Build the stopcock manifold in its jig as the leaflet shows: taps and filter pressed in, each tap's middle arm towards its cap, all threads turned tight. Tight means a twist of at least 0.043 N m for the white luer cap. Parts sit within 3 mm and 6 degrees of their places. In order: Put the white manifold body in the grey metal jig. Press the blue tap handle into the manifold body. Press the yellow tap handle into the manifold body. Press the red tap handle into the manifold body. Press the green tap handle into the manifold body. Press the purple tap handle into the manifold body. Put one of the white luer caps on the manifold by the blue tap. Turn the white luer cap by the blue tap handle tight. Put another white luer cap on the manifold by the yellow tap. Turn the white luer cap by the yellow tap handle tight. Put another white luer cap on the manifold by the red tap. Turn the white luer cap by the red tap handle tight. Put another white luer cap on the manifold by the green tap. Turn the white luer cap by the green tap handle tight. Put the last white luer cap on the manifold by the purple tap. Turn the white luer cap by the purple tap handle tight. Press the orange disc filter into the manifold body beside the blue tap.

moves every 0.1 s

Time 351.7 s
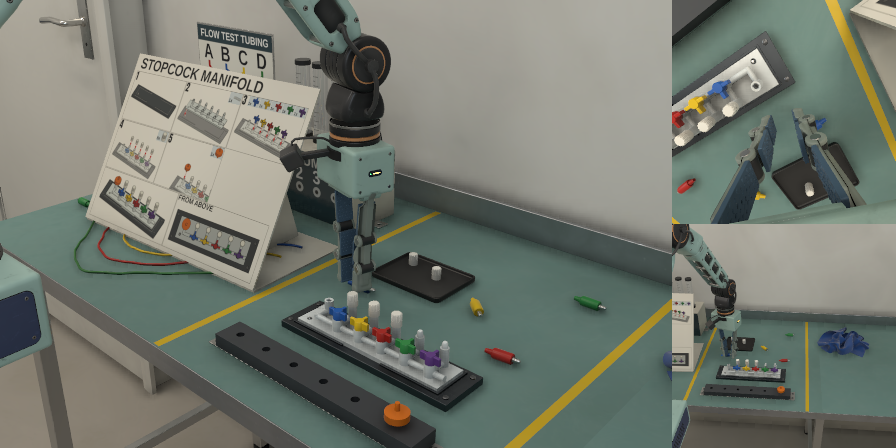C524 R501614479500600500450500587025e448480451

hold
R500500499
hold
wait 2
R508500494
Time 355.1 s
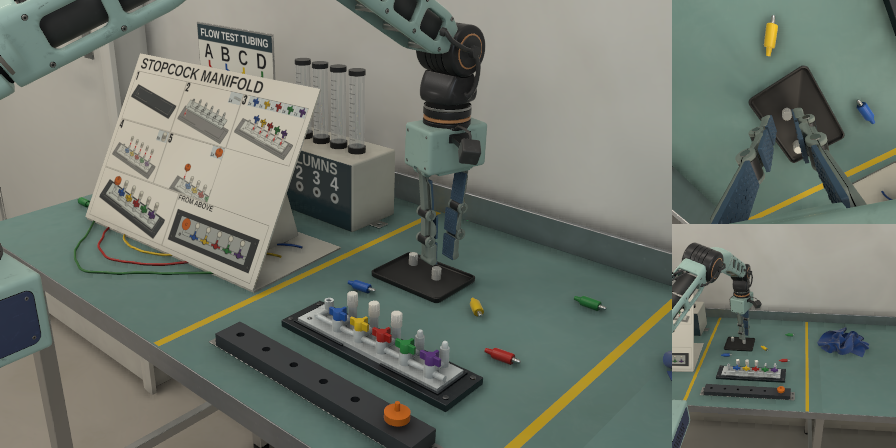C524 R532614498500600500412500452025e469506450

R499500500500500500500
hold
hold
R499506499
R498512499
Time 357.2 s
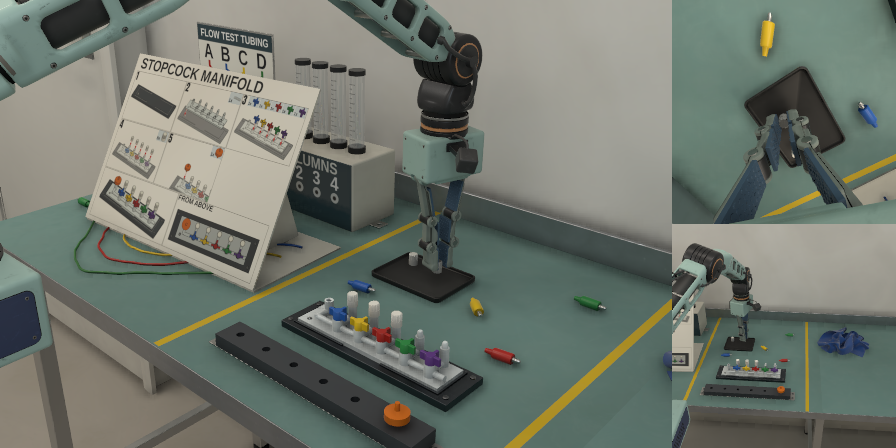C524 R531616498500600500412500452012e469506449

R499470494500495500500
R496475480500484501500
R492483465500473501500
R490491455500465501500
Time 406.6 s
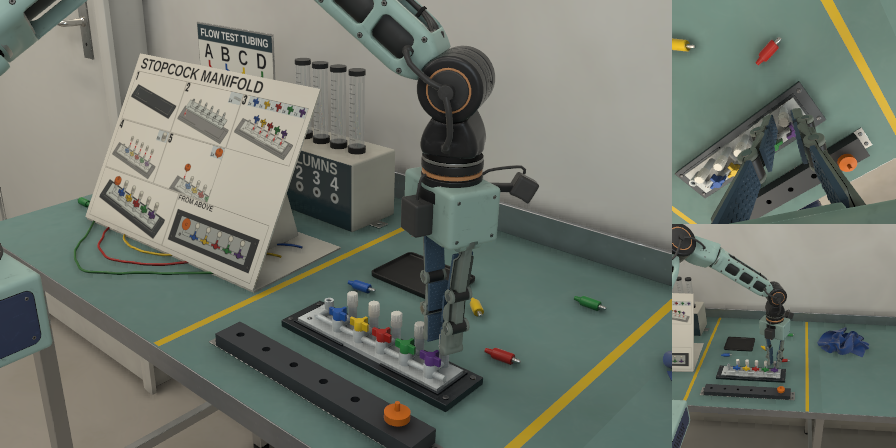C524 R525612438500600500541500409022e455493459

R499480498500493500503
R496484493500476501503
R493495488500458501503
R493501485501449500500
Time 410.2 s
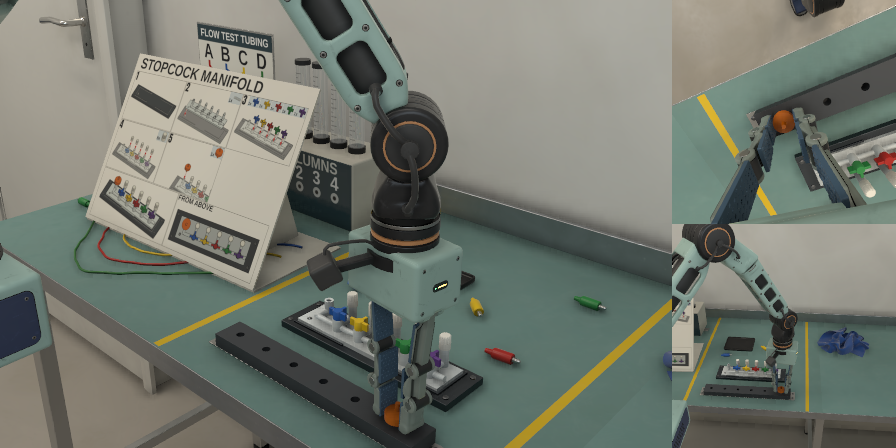C524 R511617410500600500438500578025e456478413

hold
hold
R500489500
R500478501
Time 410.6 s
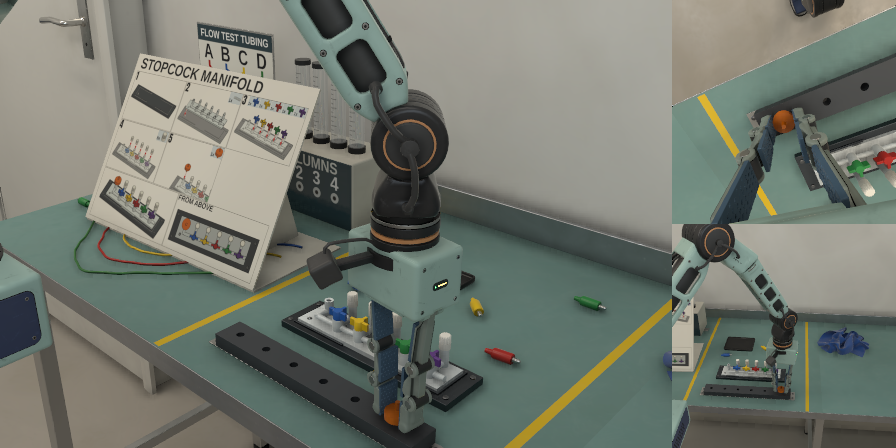C524 R511615410500600500438500578025e455477413

R499470503500498500500
R496469510500495500500
R491478525500488500500
R487489541500481501500
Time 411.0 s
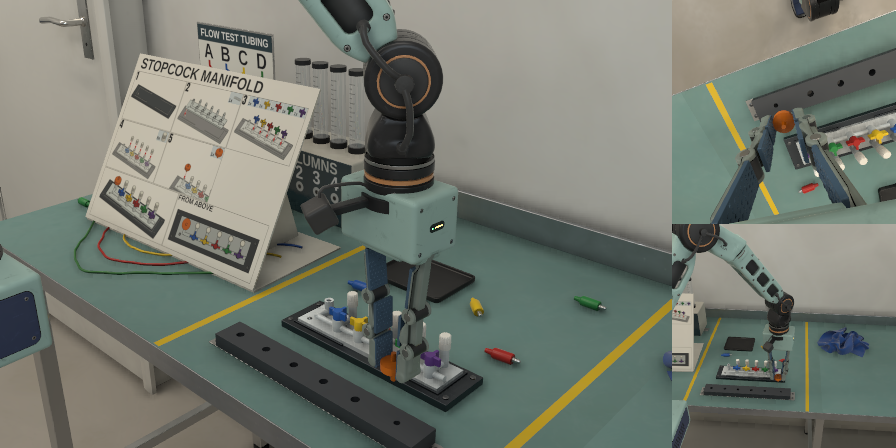C524 R509603416501600500431500572025e447470415

R485497549500478501500
R483499551500476500500
R483500552500476500500
R484500550500477500500
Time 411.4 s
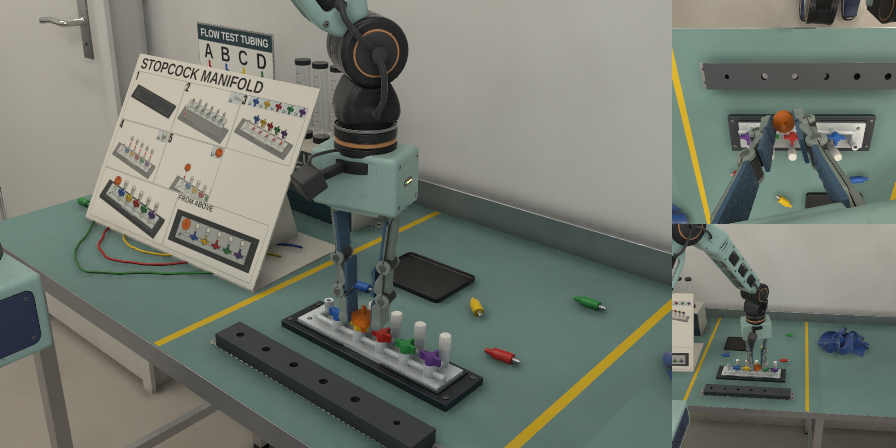C524 R502602437500600499411501545025e444468422

R483501552501476501500
R483501551501476501500
R484502549501475500500
R486505543501477500500
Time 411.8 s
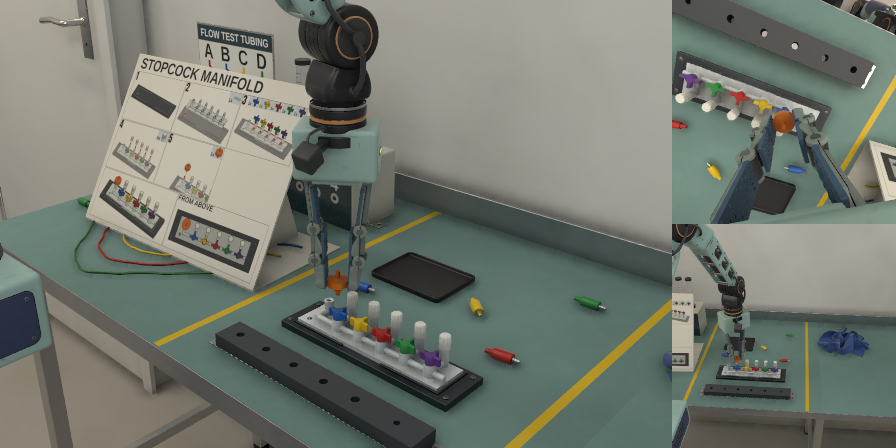C524 R495603460500600500400500509025e443469430

R490512528501483500500
R495517514500488500500
R499512504501494500500
hold
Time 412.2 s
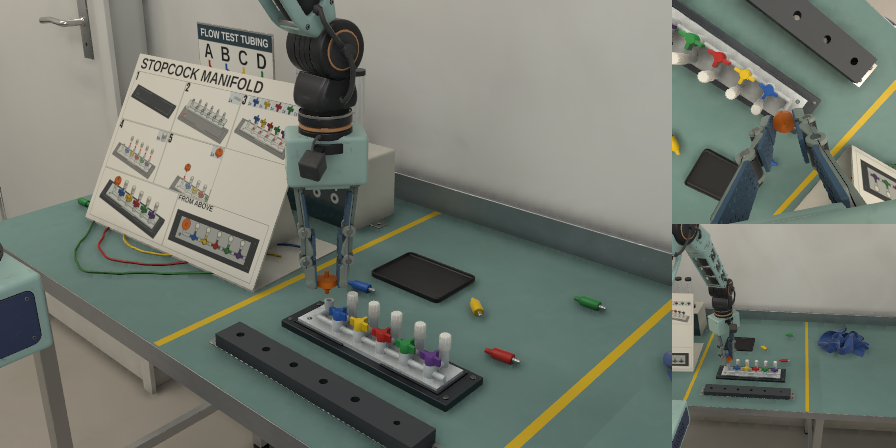C524 R492608468500600500400500490025e446472433

R500500500500500500500
hold
hold
hold
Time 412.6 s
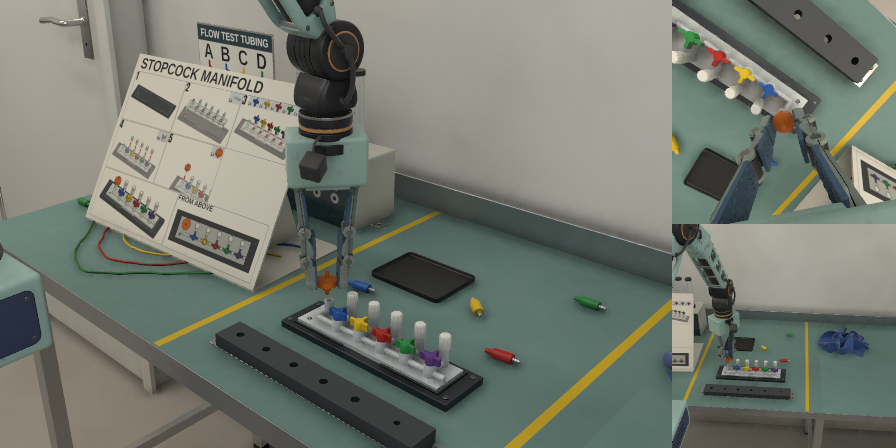C524 R492608468500600500401500490025e446472433

R501505500
R502510501
R502512501
R500510501
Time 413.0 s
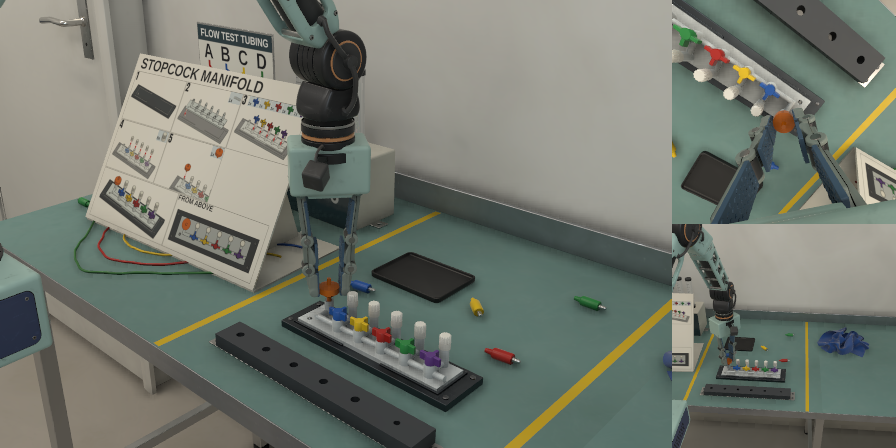C524 R493612468500600500401500490025e448474434

R499507499
R500503500
hold
hold
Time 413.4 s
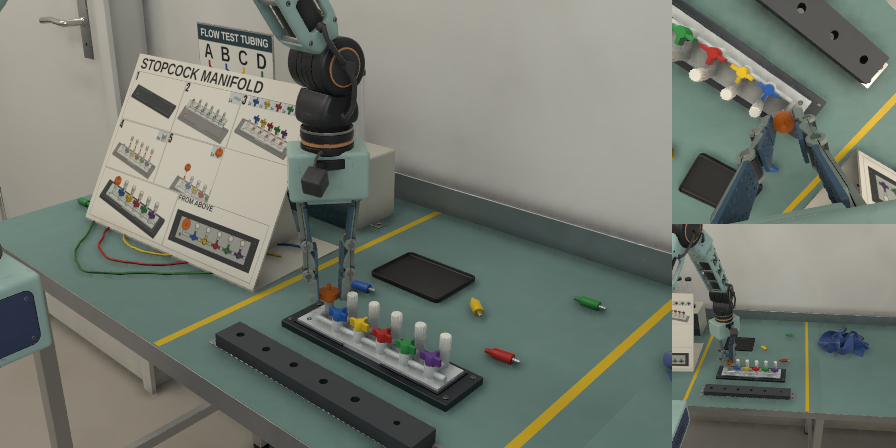C524 R492613468500600500401500490025e449474435

R500506500
R500511499
R500514499
R500517499
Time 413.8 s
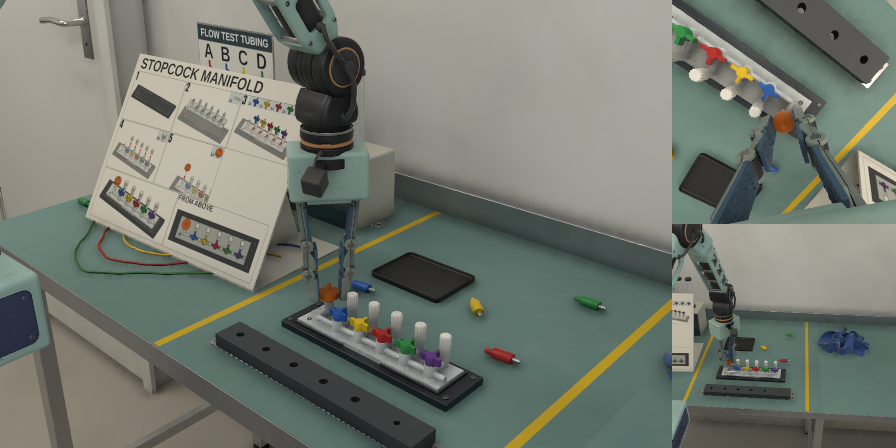C524 R492613468500600500401500490025e449474435

R500518499
R500519499
hold
hold
R500510499
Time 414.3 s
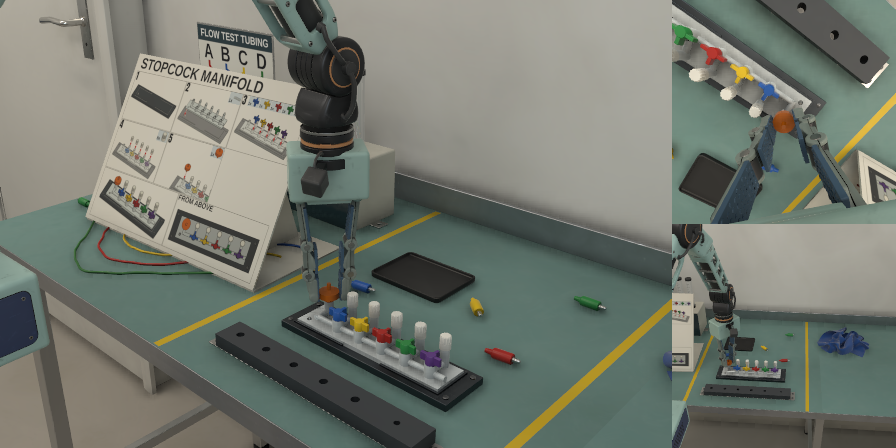C524 R492613468500600500401500490025e449475435

R500503499
R500501499
R500501499500500500512
hold
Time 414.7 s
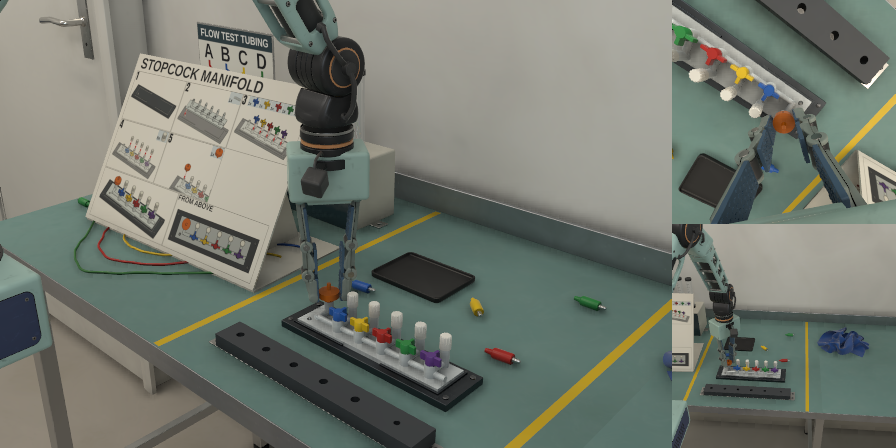C524 R492613468500600500401500490030e449474435

R500501500
hold
hold
hold
R500491500
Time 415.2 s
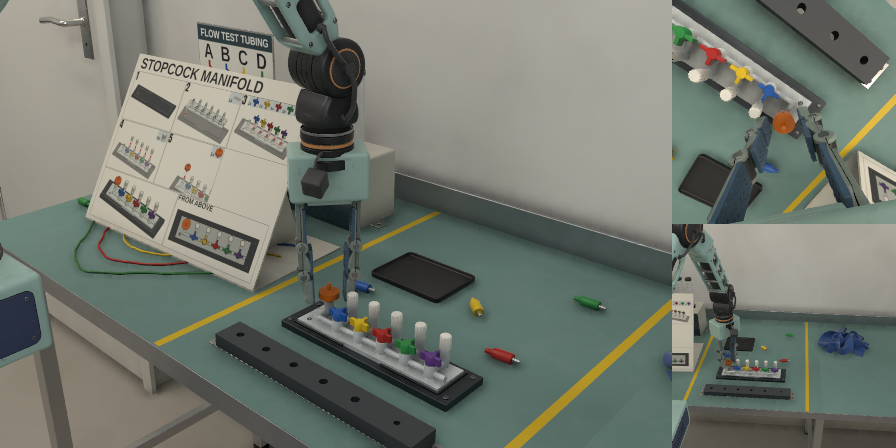C524 R492613468500600500401500490037e449474435

R499481500500500500506
R497472498
R493467496500500500522
R488463493
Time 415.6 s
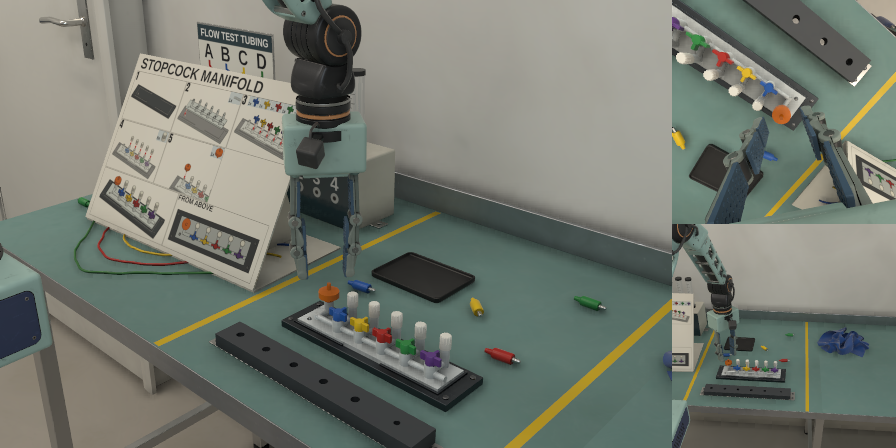C524 R491602467501600500401501490049e442468431

R483460491500500501525
R482461490
R483465491500500501513
R487473493
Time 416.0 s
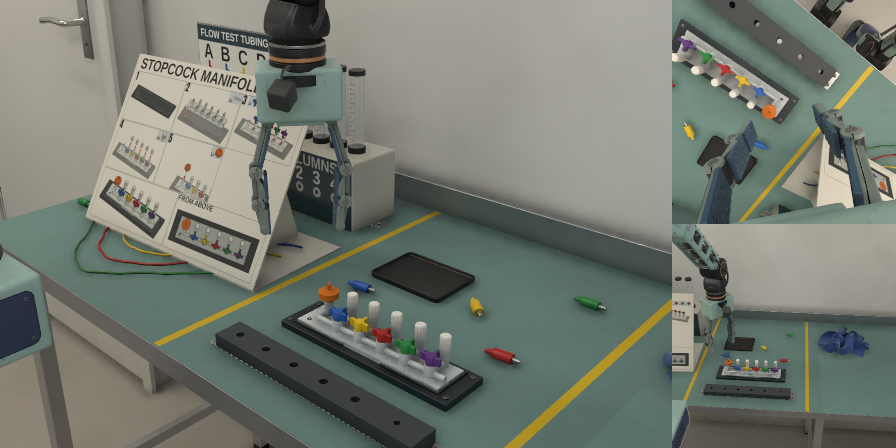C524 R484586463500600500401500490080e427460425

R491482496
R496492498
hold
hold
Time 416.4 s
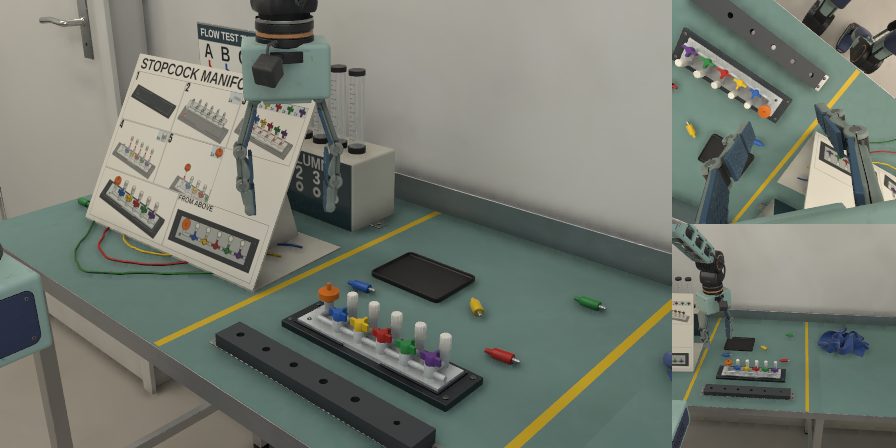C524 R481581462500600500401500490080e422458424

hold
hold
hold
hold
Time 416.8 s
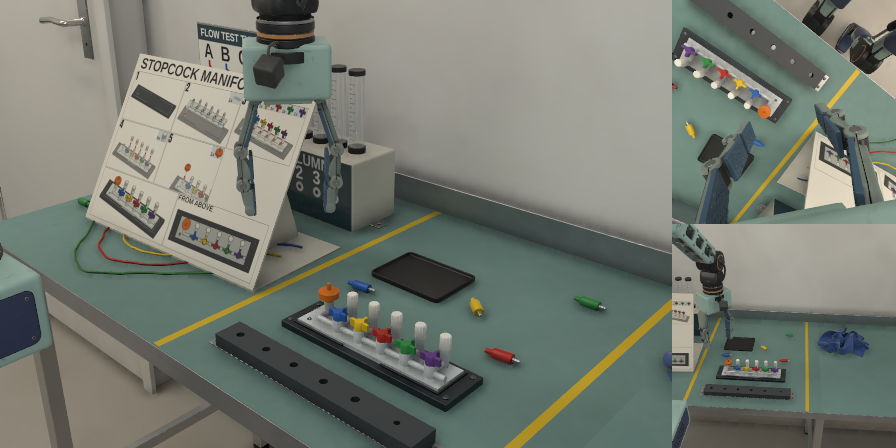C524 R481581462500600500401500490080e422458424

hold
hold
hold
hold
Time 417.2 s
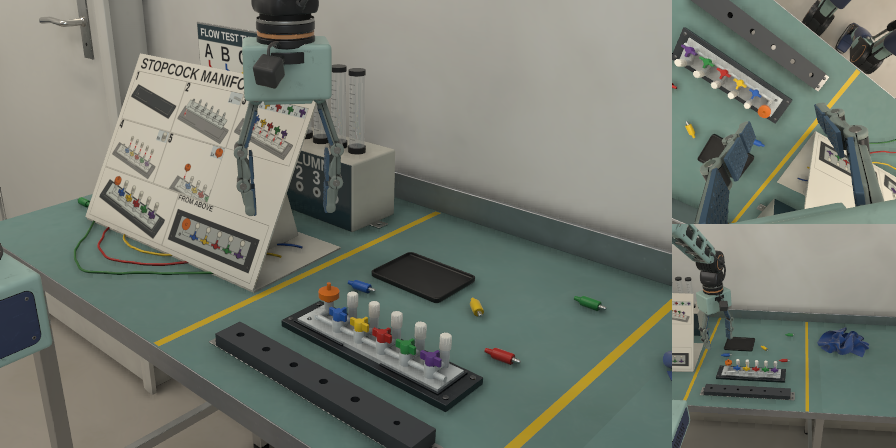C524 R481581462500600500401500490080e422458424

done
